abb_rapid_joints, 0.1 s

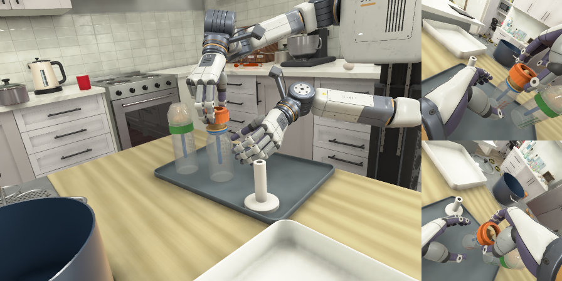R joints 72 31 -65 79 -120 67 -160, 690 -128 175, 0 0 -100, 91 42 0, 57, tips 15 10 125, 24 82 125, 6 82 125, -11 43 56, -22 41 51. L joints 34 -2 -56 81 -34 -64 139, 657 -100 95, 69 -58 -43, -64 -76 0, 84, tips 15 3 124, 21 -96 125, 4 -96 125, -12 -97 122, -28 -98 106. Torso joints 695. Camera 1091 370 337, -57 -75 -33, -77 63 -10
T_ROB_R: MoveAbsJ [72.2,31.1,-65.2,79.3,-120.3,66.6,-160.3], vmax, fine, tool0;
T_ROB_R: g_MoveTo 57.0;
T_ROB_R: Set_thumb [15.1,9.7,124.5];
T_ROB_R: Set_index [23.5,81.7,125.5];
T_ROB_R: Set_middle [6.3,81.8,125.5];
T_ROB_R: Set_ring [-10.5,42.7,56.0];
T_ROB_R: Set_little [-22.0,41.5,50.7];
T_ROB_L: MoveAbsJ [33.8,-1.9,-55.6,80.7,-33.8,-63.9,139.3], vmax, fine, tool0;
T_ROB_L: g_MoveTo 83.8;
T_ROB_L: Set_thumb [15.1,2.5,124.2];
T_ROB_L: Set_index [21.0,-96.1,125.2];
T_ROB_L: Set_middle [4.1,-96.4,125.3];
T_ROB_L: Set_ring [-12.4,-96.8,121.6];
T_ROB_L: Set_little [-28.2,-97.7,105.8];
Set_torso [695.1];

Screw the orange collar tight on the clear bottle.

T_ROB_R: MoveAbsJ [70.4,31.2,-65.8,79.3,-121.5,64.6,-160.1], vmax, fine, tool0;
T_ROB_R: g_MoveTo 42.3;
T_ROB_R: Set_thumb [16.1,31.2,121.6];
T_ROB_R: Set_index [22.7,72.0,124.5];
T_ROB_R: Set_middle [6.3,71.1,123.4];
T_ROB_R: Set_ring [-10.3,42.5,56.1];
T_ROB_R: Set_little [-21.2,40.7,51.1];
T_ROB_L: MoveAbsJ [38.1,-3.4,-59.5,73.1,-32.5,-62.4,144.8], vmax, fine, tool0;
T_ROB_L: Set_thumb [15.3,2.3,124.0];
T_ROB_L: Set_index [20.9,-96.7,125.7];
T_ROB_L: Set_middle [4.1,-96.0,125.3];
T_ROB_L: Set_ring [-12.4,-97.1,121.6];
Set_torso [696.4];
